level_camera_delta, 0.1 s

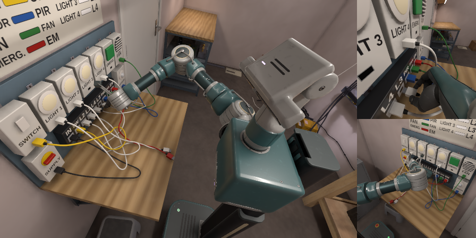R -275 613 662, -58 81 12, 20 0 98, 9, tips 16 29 124, 15 61 126, 7 45 63, -10 43 56, -22 42 51. Base. Camera 738, 11 71 70, 99 -15 0

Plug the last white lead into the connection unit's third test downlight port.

R495500500500500499491t503526491i505475490m500500500r500500500l500500500 B500500500
